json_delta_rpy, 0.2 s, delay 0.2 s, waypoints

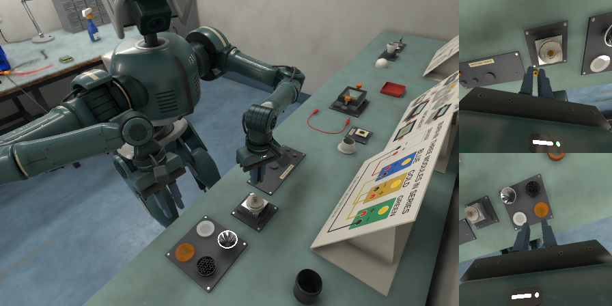R 353 -271 158, 33 -4 -94, -13 -99 0, 24. L 431 -30 99, -1 1 -100, -42 -91 0, 11. Base. Camera 714 -489 671, -48 58 -66, 79 62 -3

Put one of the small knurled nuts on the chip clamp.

{"right": {"position": {"x": 0.1, "y": 0.6, "z": 0.4}, "rotation": {"roll": 0.1, "pitch": 0.0, "yaw": 0.0}}, "left": {"position": {"x": 4.2, "y": -36.8, "z": -3.0}, "rotation": {"roll": 0.0, "pitch": 0.0, "yaw": 8.0}, "grip": 0.06}, "base": {"forward": 0.4, "left": 0.3, "turn_left": 0.0}}
